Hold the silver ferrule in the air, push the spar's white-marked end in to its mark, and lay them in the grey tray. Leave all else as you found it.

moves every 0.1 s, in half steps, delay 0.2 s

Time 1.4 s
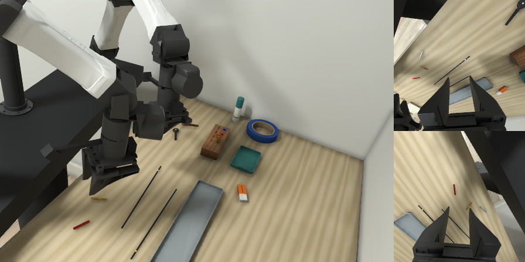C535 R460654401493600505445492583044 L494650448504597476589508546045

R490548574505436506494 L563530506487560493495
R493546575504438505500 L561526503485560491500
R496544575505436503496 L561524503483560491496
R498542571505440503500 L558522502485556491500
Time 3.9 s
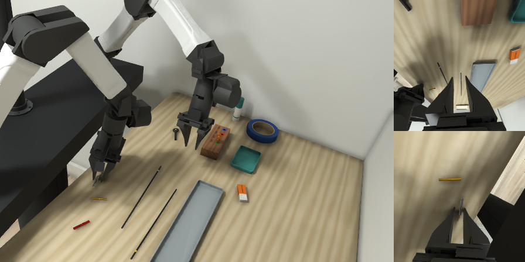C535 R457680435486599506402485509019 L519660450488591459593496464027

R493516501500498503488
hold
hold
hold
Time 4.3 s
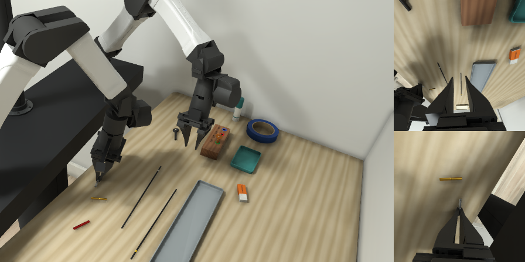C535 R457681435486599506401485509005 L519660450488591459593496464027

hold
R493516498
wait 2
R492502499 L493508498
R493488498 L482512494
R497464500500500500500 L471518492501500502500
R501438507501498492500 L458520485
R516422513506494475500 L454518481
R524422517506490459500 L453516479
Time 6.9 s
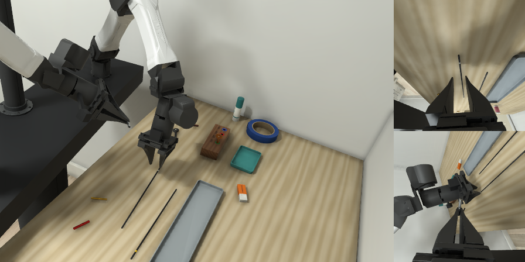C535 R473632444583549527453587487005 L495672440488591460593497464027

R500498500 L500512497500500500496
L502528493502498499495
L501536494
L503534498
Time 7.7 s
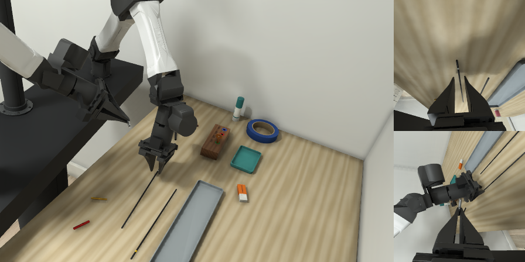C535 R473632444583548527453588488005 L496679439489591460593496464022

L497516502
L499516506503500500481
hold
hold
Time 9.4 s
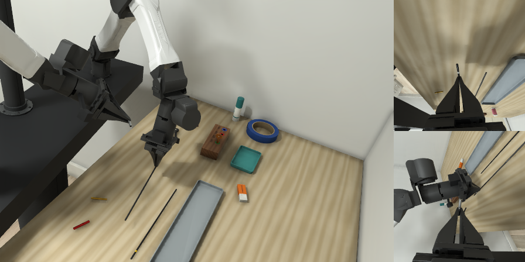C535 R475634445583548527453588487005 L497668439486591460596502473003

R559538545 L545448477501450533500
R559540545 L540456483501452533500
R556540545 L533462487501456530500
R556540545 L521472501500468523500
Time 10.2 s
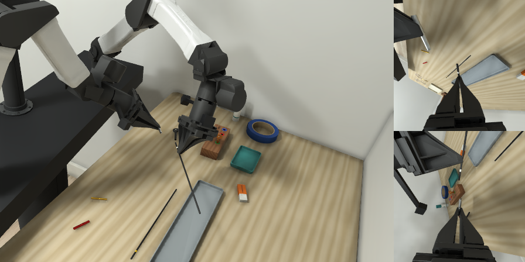C535 R496648462584548527454588488005 L510652435482585451592532522003

R524520517 L497490512
R515512509
hold
L500494500
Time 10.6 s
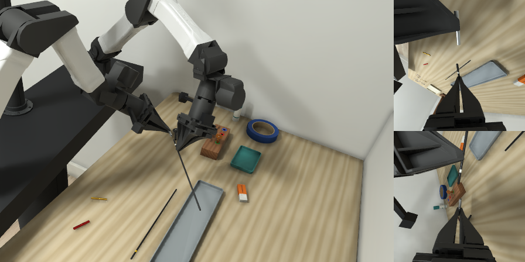C535 R501653467583548527454588488005 L509652438482585451591533524003

hold
R504502502499498498500
L503498500493500498500
L505502503490500497500
L506506508489500496500
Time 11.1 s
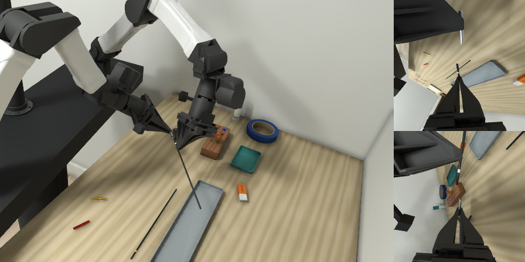C535 R502653467584548527454588487005 L509652438482585451591533524003

L506508508489500496500
L503506510490500497500
L500500513493500498500
L497496515
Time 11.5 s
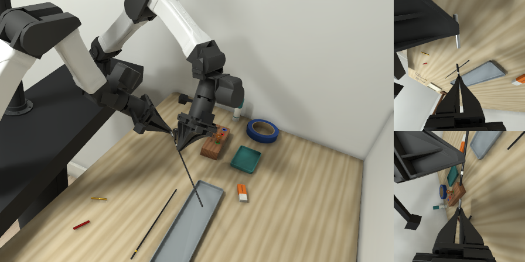C535 R502653467584548527454588487005 L510654439484583446592533522003

L494494518496502498500
L495494517
L497496515
L499496508
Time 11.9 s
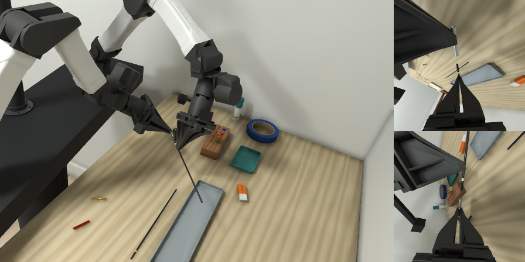C535 R502653467584548527454588487005 L509655443484582445592532521003

hold
L500494500
hold
hold
L501494502
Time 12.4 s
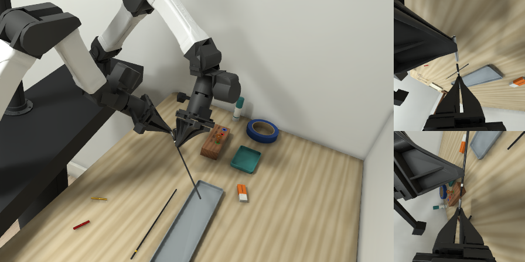C535 R502653467584548527454588487005 L509655444484582445592532521003

L501494504
L501496507
L501496507
L499496508
L499496508
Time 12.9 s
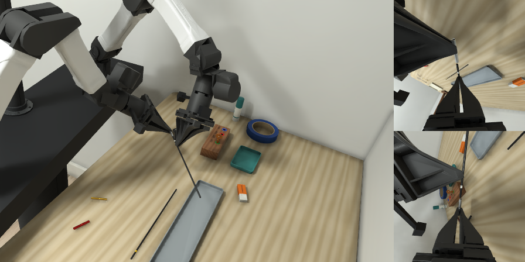C535 R502653467584548527454588487005 L509655446484582445592532521003

L497494510
L496496511
L496496511
R502502499
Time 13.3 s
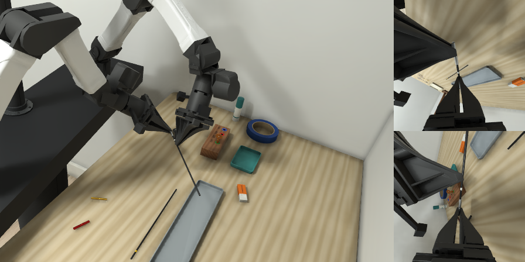C535 R502653467584547528454588487005 L508655446484581444593532520003

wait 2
R507506474493508501500 L486504531509498508500
R511508450487516500500 L474512554518496513500
R514510430484524500500 L464514570525494518500
R519512408479532499500 L455520585533494522500
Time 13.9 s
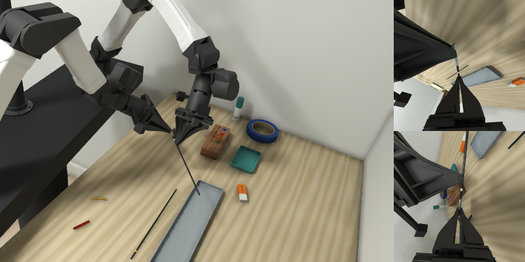C535 R502653467584548527454588487005 L508656448483582445592533521003

R520514390473536498500 L445522598540494527500
R522514367469544496500 L431524616546492532500
R523516346463552496500 L417526637555490538500
R523516326459560497500 L402532657565490546500
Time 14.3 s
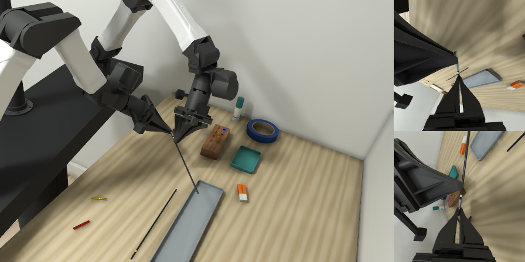C535 R502653466584548525454588486005 L507656450483583446592533522003

R522518306452566497500 L391534668572490552500
R520518287446572497500 L381534684579490557500
R520516285445572495500 L378532687582490558500
R521514292448570495500 L381532681578490556500
R519514319455562495500 L401530658569490548500
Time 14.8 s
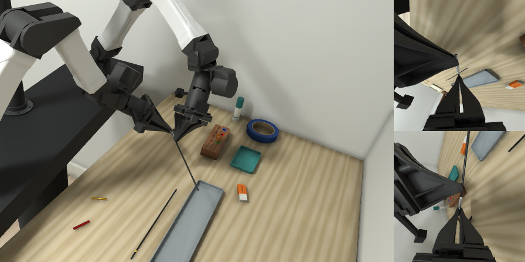C535 R502654465584549524453587486005 L506656452483583447592533523003

R520514349463552496500 L418534632558492541500
R518512378472542497500 L437530604545494534500
R516512411480530498500 L456526576531494524500
R509510444487520500500 L470518549520496515500
R504508479496508501500 L486508521508498507500
R496506511504498502500 L502496493496502498500
R489502537510488503500 L512486473487504493500
R487500541510486503500 L514484469484504492500
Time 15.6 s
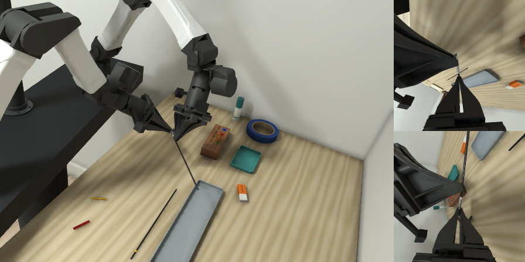C535 R502653467584547526455588486005 L507655451485582445592532521003

R492502532 L514484473
R494506515505494503500 L507492487492502496500
R499508498500500503500 L498496497498500501500
R499508496500502503500 L498496501498500501500
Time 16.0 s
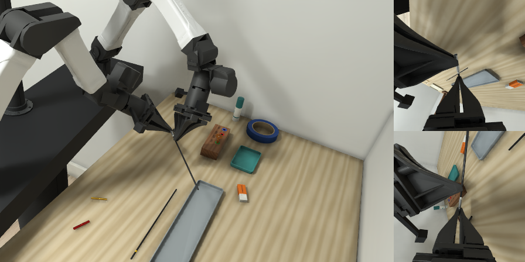C535 R502652467584547527455588487005 L507655451485582444592532521003

hold
hold
R497508500500500503525
R497508500
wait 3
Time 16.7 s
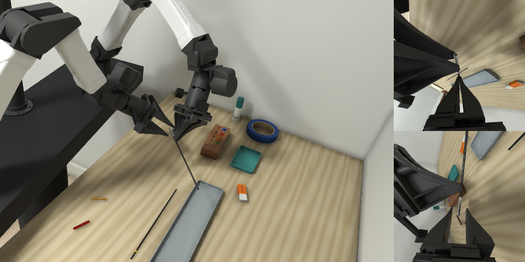C535 R502653468584547527455588487030 L507655451485582444592532521003

hold
R488500497501500502505
R474492490
R456478476
R443464466500500500500 L498498497500502500500
R441460458 L506502485499508496500
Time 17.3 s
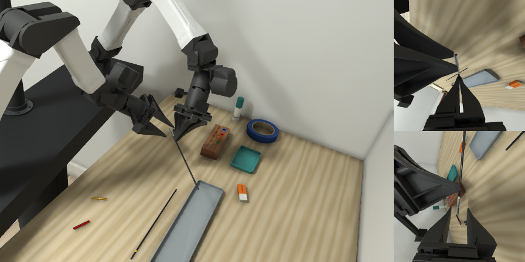C535 R499652466583548527454588487035 L507655451485582444592532521003

R445464454 L518506471500516487500
R458476457 L532514447499528476500
R467484465 L540524428499536467500
R481492479 L545530418500542464500
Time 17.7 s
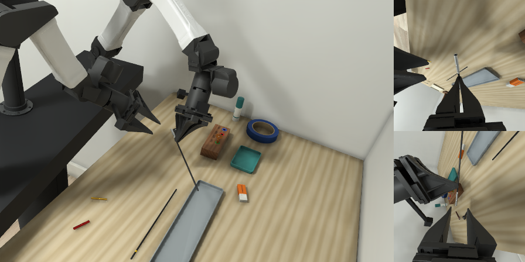C535 R489646459583548528454588487035 L509656447485582445595527515003

L547530414501544463500
L548530416501544463500
R496498498 L546530417501544463500
L540534422501542466500
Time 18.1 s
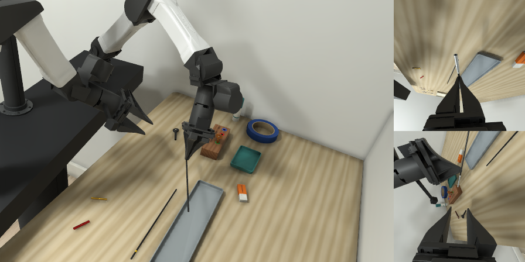C535 R486644455583548528454588487035 L518661432491585448599504489003

L534536430501538469500
L525540447501528476500
L515540468502518486500
L506536485
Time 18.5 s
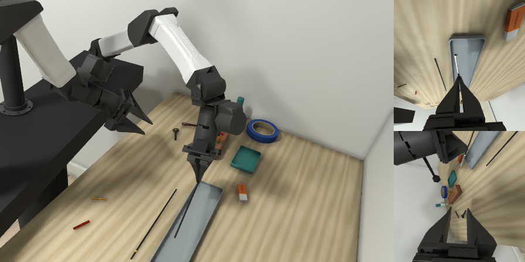C535 R486644455583548528454588487035 L526666418497586450591482464003

L502528493
L502516499
hold
L498508497
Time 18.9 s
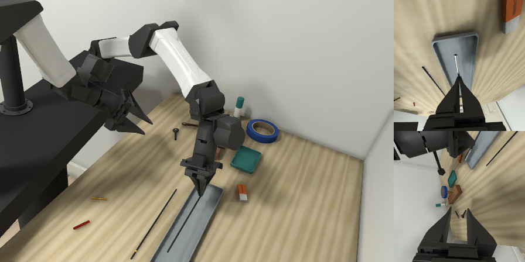C535 R486644455583548528454588487035 L527672416497587450589480459003

hold
L502508499
L506516498503500498500
L509524495504500499500
L509530495504500499500
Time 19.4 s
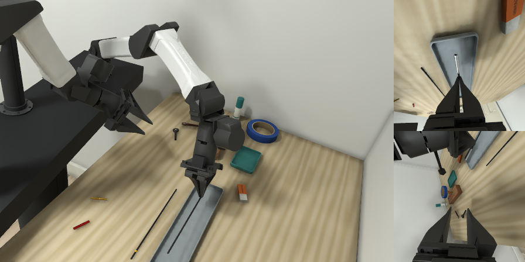C535 R486644455583548528454588487035 L527672415497587450589479459003

L501528494
L502522499
L502516499499500498513
hold
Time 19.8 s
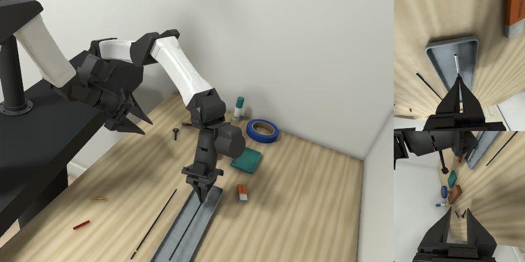C535 R486644455583548528454588487035 L529676415498588452589480459003

hold
L498506501
hold
hold
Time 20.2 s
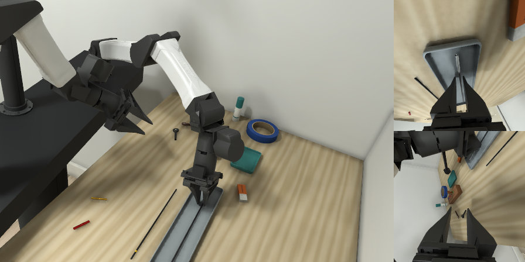C535 R486644455583548528454588487035 L529678414498587451589479459016

L499490498
L497476500502500499503
L495454507
L490430513500500500507
L475416530
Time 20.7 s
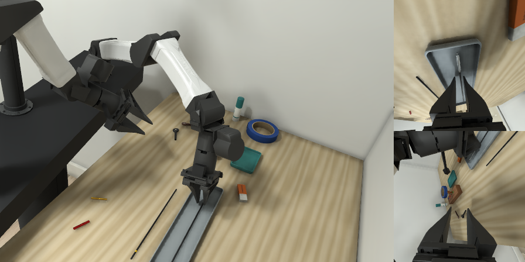C535 R486644455583548528454588487035 L528676415498588453589480459019

L456416545499502498504
L448430557
L456444558
L463462547
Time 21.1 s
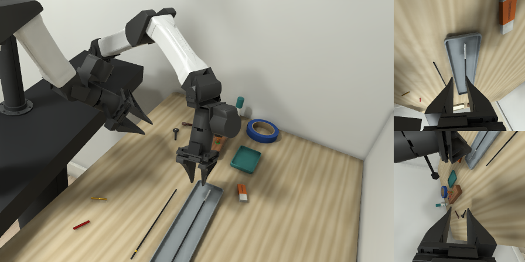C535 R486644455583548528454588487035 L523663421498588452589480459029

L471474534
L482484519
hold
hold
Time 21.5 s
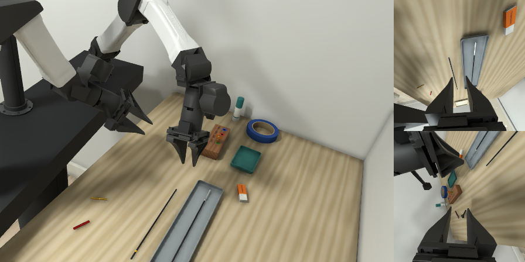C535 R486644455583548528454588487035 L516656430498588453589480459029

hold
hold
hold
hold
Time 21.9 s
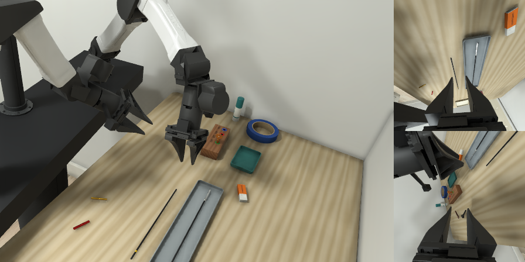C535 R486644455583548528454588487035 L516656430498588453589481459029

hold
hold
hold
hold
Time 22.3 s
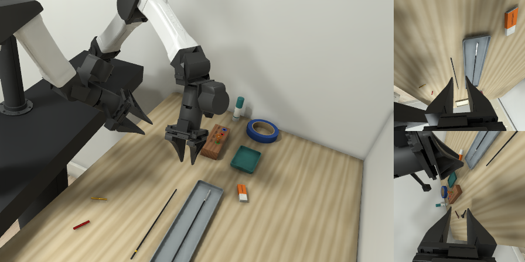C535 R486644455583548528454588487035 L516656430498588453589481459029

done
